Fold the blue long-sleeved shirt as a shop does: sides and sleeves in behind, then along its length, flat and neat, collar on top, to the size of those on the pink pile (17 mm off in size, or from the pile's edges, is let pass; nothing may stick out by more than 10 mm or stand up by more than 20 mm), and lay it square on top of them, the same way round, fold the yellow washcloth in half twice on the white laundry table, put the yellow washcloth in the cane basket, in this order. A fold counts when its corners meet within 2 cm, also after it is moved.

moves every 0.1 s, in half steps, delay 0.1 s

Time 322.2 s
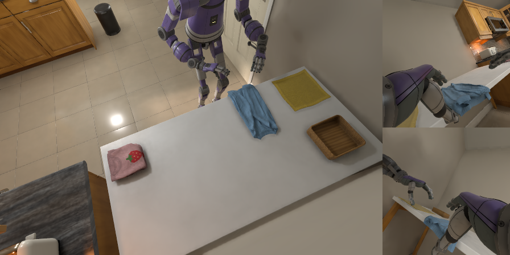C562 R529746481574558466546420463096t515488623i521606624m504607625r487607622e436707553 L577739483468565431497572570082t515502624i522405625m504405625r487404622e565713597

R510520480486506491500 L471526505478494494500t500506500i499494500m500494500r500494499e440508488
R509520483486506491500 L472528503477494490500t500502500i499498500m500497500r501497500e449506486
R507522482488506491500e536518488 L471532502477494490500t500504500i500495500m500495500r501495500e455506481
R507524482488506491500e526516478 L471534502477494490500e465506477
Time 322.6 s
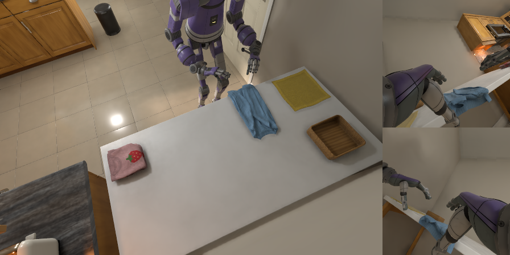C562 R531751476576548456537412470096t515488623i521606624m504607625r487607622e446711553 L571746483476552418499584554095t515508624i521398625m504398625r488398622e553714594

R507522482488506491500e525516476 L472534499480496490500t500503499i500497499m500497500r500497500e475506477
R508522484490504493500e527516477 L472536499480496490500m500497500r500497500e481508475
R508520487491504494500e526514478 L473534498481496492500t500503499i500498499e483508471
R506520485491504494500e525512476 L474532499484496492500t500501500i500499500m500499500e490508470
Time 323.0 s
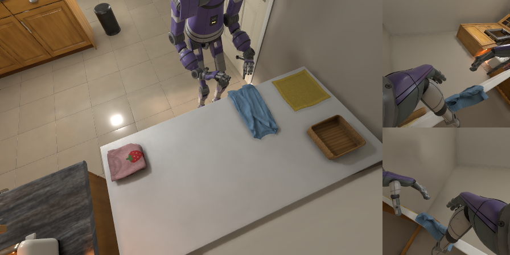C562 R532754473577540450532408476096t515488623i521606624m504607625r487607622e452715547 L566752483481542411503591542096t515510623i521396624m504395625r488395622e548716588

R506520488491504494500e526512478 L478530497485496494500t501502500i500498500m500498500r500498500e501508474
R506516491492504496500 L480528497488496494500e509508478
R502508493495502496500 L489516498492498496500
R500502497 Lt500501500
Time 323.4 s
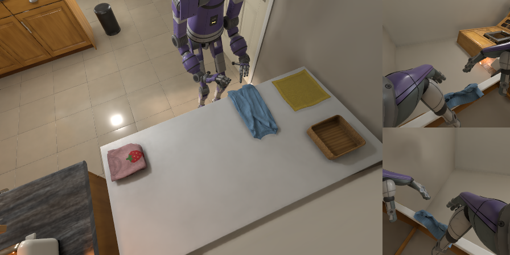C562 R533757470577534446528406480096t515488623i521606624m504607625r487607622e457717543 L562757482485534407505594533096t515512623i521395624m504394625r488393622e548717583

hold
hold
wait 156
R500498500 L500498500
R500496500e494506505 Le500506507
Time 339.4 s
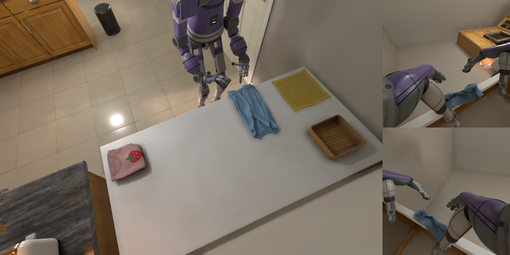C562 R533757470577534446528406480096t515488623i521606624m504607625r487607622e457717543 L562757482485534407505594533096t515512623i521395624m504394625r488393622e548717583

Re490512510 L500498500e497514512
Re487520512 Le495520516
R500496497e487524512 Le493524518
Re485526514 Le495526519
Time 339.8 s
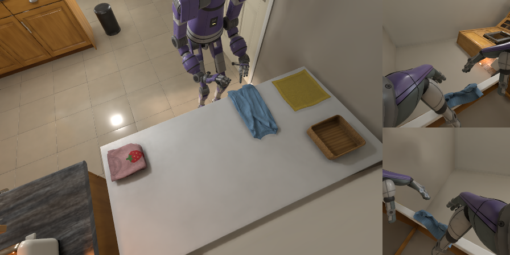C562 R533757471577534446528406480096t515488623i521606624m504607625r487607622e454721546 L562757482485534407505594534096t515512623i521395624m504394625r488393622e547721587

Re482528513 Le495528519
R500498500e482528513 L502500499e495530519
Re486526511 Le495528516
R500500500e489522508 L500498500e497522515
